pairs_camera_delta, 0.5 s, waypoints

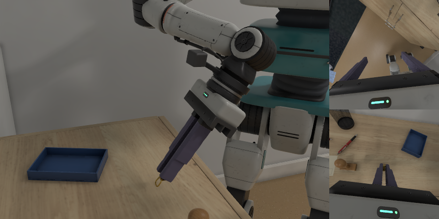R 4 109 653, -55 81 17, -26 -37 89, 10. L 410 -77 592, 0 92 38, -90 -17 41, 128. Camera 1206, 0 -92 -38

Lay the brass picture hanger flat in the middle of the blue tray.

R: position x=-159 y=-53 z=+49 rotation rx=-0.1 ry=+0.0 rz=-0.1 grip=-2 | L: position x=+0 y=+0 z=+0
